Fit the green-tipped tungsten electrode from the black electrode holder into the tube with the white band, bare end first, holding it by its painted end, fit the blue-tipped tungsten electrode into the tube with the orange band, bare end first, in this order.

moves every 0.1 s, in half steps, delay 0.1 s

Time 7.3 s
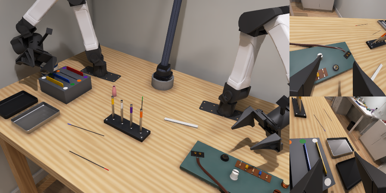C535 R406620459526544414435443450075 L571620375421553469464501593075

hold
R502498496505502491500 L495502504495508494500
R506496488513504477500 L488506507489518486496
R511492476523506459500 L472510512476536473500
R517488461535508441500 L457514516463556463500
R521484450544510430500 L443516522452570456500
R525484442552514423500 L439516526444580452495
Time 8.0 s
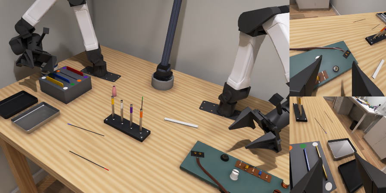C535 R407619457530545416430450448075 L568620376421555473472507596071

R528486439558516421500 L438516528442584452500
R530490438562516423500 L438516528438586454497
R531494440565518428500 L443514528438588457500
R535498441569518433500 L447512527438588460497
R539502446568518438500 L450508524435588463500
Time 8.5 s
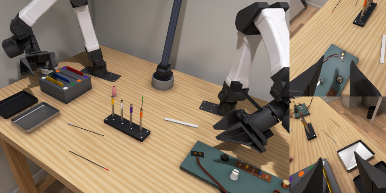C535 R413616444548552429418499443075 L553621381429570492530540587063

R540502451567518447500 L453504524434588465497
R535502460556514458500 L453502524434588468500
R528502470542510472500 L453498522434588471500
R519502482529506482500 L455494520433588474500
L455490518433588477495
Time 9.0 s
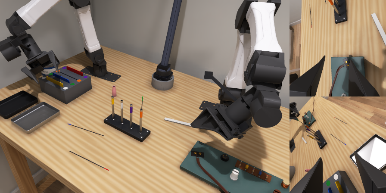C535 R420615435559557443420536452075 L542620386439579499571554545057

L454486516431588478500
L454482516431586481497
L451478516431586483500
L450472517432586485497
L447466517429586487500
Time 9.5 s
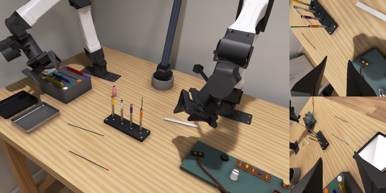C535 R422615433561559447421544457075 L530616392449586498583549474049

L444460519427586489497
L440450524425586493500
L436442525425586496500
L431440529430580499500
L431446532436572503497
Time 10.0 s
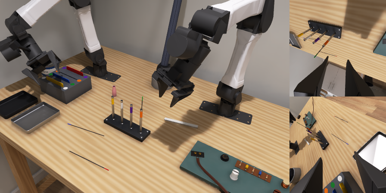C535 R422615433561559447421544457075 L517608399449585491555524420043

L436468528450556504500
L444496516465538505500
L460514504480520503500
L472524497490508500500
L483520495
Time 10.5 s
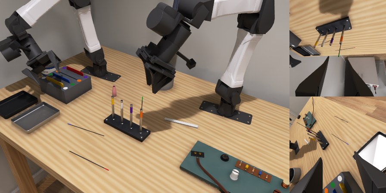C535 R422615433561559447421544457075 L507603406444582487524502403040

hold
hold
hold
L493500495498498501500
L496502495
hold
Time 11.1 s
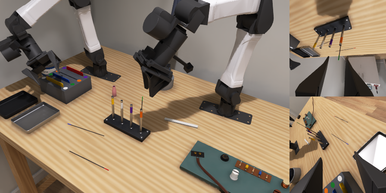C535 R422615433561559447421544457075 L505606406444582487523500403040

L496500495498500501496
L491502495497504502500
L482502494494514505490
L472510487489522506500
L462518481487528506493
L458524482487528506500
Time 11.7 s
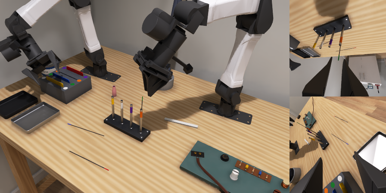C535 R422615433561559447421544457075 L504607405444582487520498402026

L460528485489524506497
L467526490494516505500
L475522494497508502500
L481514495
hold
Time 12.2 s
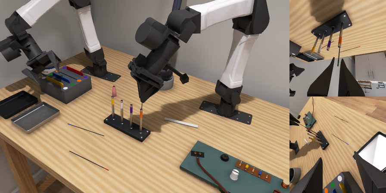C535 R422615433561559447421544457075 L499612403442581490509494401016

L492504496
L494502499500502503484
hold
hold
hold
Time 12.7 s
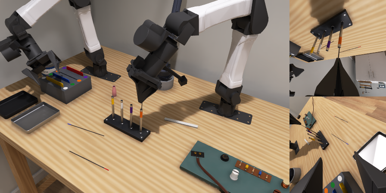C535 R422615433561559447421544457075 L498613403442581490509494401001

L496500498498500501500
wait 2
L506498501499500496500
L515494503501500492500
L519478505503498488500
L522460505503498485500
L523442507
L525430509
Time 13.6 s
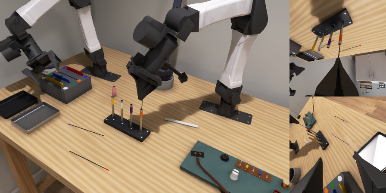C535 R422615433561559447421544457075 L498609403443581490508494401001

L525422509
L522420508
L521422507504496489500
L515428509504494489500
L500442513504492492500
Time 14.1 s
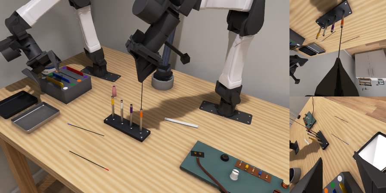C535 R422615433561559447421544457075 L498593403443581490509494401001

L482458522
L462476535502492493500
L448490547
L440498550502494496500
L441504544500496497500
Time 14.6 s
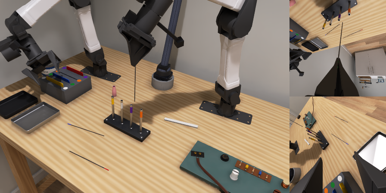C535 R422615433561559447421544457075 L491583407443581489509494401001

L448508534500496500500
L458512521500498503500
L475514510
L487514503
hold
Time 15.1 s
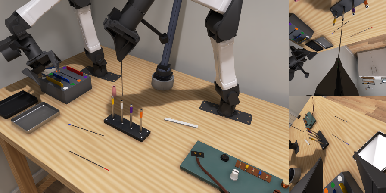C535 R422615433561559447421544457075 L482584414443582490509494401001

hold
hold
hold
hold
hold
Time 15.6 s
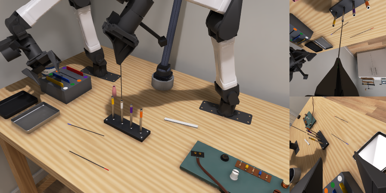C535 R422615433561559447421544457075 L481586414443582490509494401001

L494496499
L494496499499500506500
L494500499
L494504499
L493508501
L493508501
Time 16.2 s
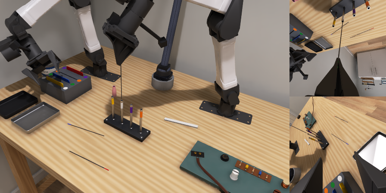C535 R422615433561559447421544457075 L482587414443582490509494401001

L492508499
L493504498498500504500
hold
hold
L494496499
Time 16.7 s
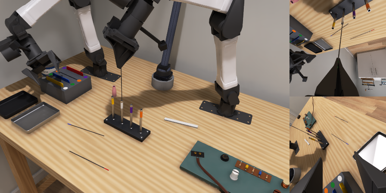C535 R422615433561559447421544457075 L482589415443582490509494401001

hold
hold
hold
L490498497499500506500
L486504496499502508500
L484518492499502511500
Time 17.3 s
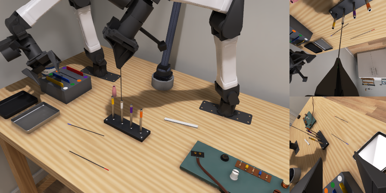C535 R422615433561559447421544457075 L481590414443582490509494401001

L482530494
L481544495497504512500
L479552496
L479560496
L481560495
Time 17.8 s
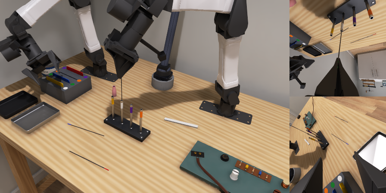C535 R422615433561559447421544457075 L482599414443582490509494401001

L482556496497502510500
L485548497499502508500
L489538499
L492528499499502506500
L494518499
